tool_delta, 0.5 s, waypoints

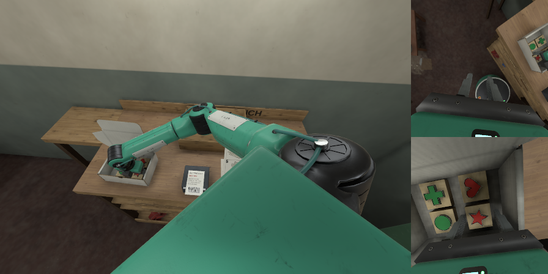R -337 723 356, 2 99 13, 99 0 -12, 67. L -545 445 39, -13 98 16, 76 0 64, 34. Base. Head -41 50. Camera 747, 0 77 64, 100 0 0

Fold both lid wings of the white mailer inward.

R508495403501498501470 L500500500 B500500500 E501500
